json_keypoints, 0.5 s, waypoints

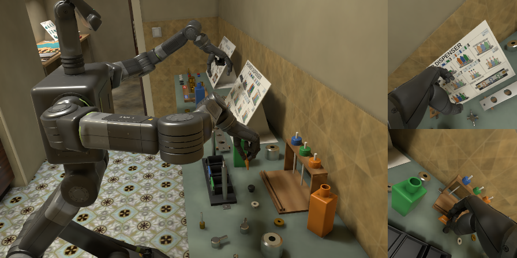R 531 -89 929, 3 -5 -100, 100 -1 3, 0, tips 16 39 124, 24 54 125, 7 53 126, -10 42 57, -22 41 52. L 518 402 1082, 0 0 -100, -100 1 0, 66, tips 15 -8 125, 23 -89 126, 6 -90 125, -10 -40 66, -21 -39 59. Base. Camera 315 -964 1470, 5 90 -43, 99 -8 -7
{"right": {"points": [526.6, -82.3, 1049.1, 520.6, -88.9, 929.0, 540.6, -89.0, 929.7], "thumb": [15.7, 38.5, 124.1], "index": [24.0, 53.7, 125.2], "middle": [7.2, 52.5, 125.6], "ring": [-9.6, 42.2, 56.5], "little": [-21.6, 40.7, 51.5]}, "left": {"points": [518.2, 401.8, 1202.1, 474.9, 401.9, 1082.2, 561.3, 401.1, 1082.1], "thumb": [15.3, -7.6, 124.8], "index": [23.4, -88.6, 125.7], "middle": [6.1, -89.5, 124.9], "ring": [-10.1, -40.2, 65.7], "little": [-21.1, -38.8, 59.3]}, "base": [0.0, 0.0, 0.000]}

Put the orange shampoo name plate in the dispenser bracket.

{"right": {"points": [433.8, 5.2, 1057.4, 430.8, -9.5, 937.9, 450.7, -9.6, 939.1], "thumb": [17.0, 53.4, 118.8], "index": [22.2, 48.2, 122.7], "middle": [5.5, 44.7, 121.5], "ring": [-10.6, 43.1, 55.6], "little": [-21.5, 41.7, 50.6]}, "left": {"points": [484.8, 509.3, 1153.1, 438.9, 509.8, 1033.1, 530.2, 508.2, 1033.0], "thumb": [15.3, -3.6, 124.8], "index": [23.3, -90.0, 125.7], "middle": [6.1, -90.4, 125.4], "ring": [-10.1, -40.0, 66.4], "little": [-21.4, -38.8, 59.6]}, "base": [0.0, 0.1, 0.000]}
